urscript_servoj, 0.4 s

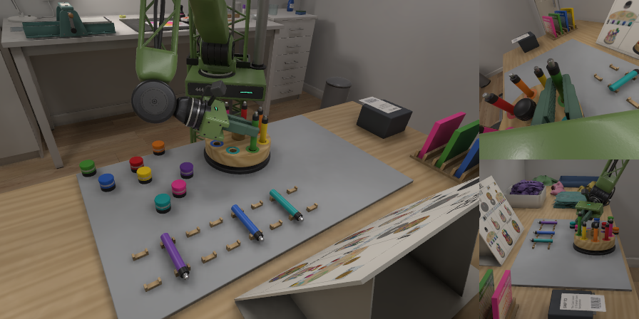R joints 6 45 108 69 81 27, 792 151 116, -15 94 -30, 99 16 0, 14. Torso joints 575. Base. Camera 1386 93 442, -82 3 -57, -1 100 6
servoj([0.0990, 0.7769, 1.8785, 1.1991, 1.4169, 0.4766])
rq_move(221)
set_torso([0.575])
set_base([0.000, 0.000, 0.0000])

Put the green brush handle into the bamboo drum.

servoj([0.0995, 0.8056, 1.8832, 1.2030, 1.4042, 0.4443])
rq_move(255)
set_base([0.000, 0.000, -0.0001])
